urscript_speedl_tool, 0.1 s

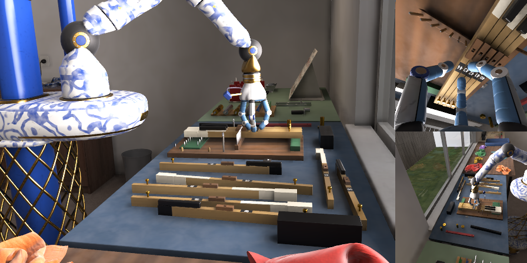R 177 302 1325, 4 100 -3, 25 2 97, 31, tips 0 -24 146, 19 12 146, -20 12 146. Base. Camera 1137, -1 23 97, 100 5 0

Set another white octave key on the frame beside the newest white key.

speedl(in_tool([-0.002, -0.023, -0.110, 0.09, 0.02, 0.08]), a=5)
rq_move(223)
set_thumb([0.000, 0.047, -0.005])
set_index([-0.056, -0.029, -0.014])
set_middle([0.058, -0.028, -0.014])
set_base([0.000, 0.000, 0.00])
